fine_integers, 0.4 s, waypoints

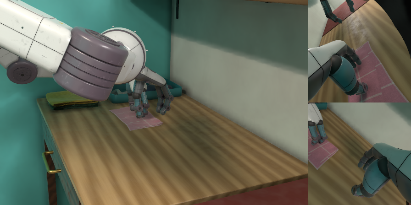R 661 23 120, -1 -1 -100, 96 26 -1, 62, tips 21 17 153, 30 99 154, 6 99 154. L 686 297 29, 1 0 -100, -11 99 0, 62, tips 21 -17 153, 30 -99 155, 6 -99 155. Base. Camera 288 -1158 543, 30 91 -30, 95 -31 1
66082,2336,12034,-19067,-24964,162,6182,2127,1669,15321,2974,9860,15433,570,9922,15419,68587,29716,2866,-1726,31302,67,6198,2129,-1674,15293,2961,-9905,15451,584,-9920,15473,0,0,0

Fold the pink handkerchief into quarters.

66015,2338,12082,-19066,-24966,150,6228,2135,1649,15321,2971,9882,15434,575,9976,15414,68529,29711,1692,-1763,31294,100,6225,2134,-1650,15293,2957,-9875,15449,588,-9977,15466,-2,10,-2
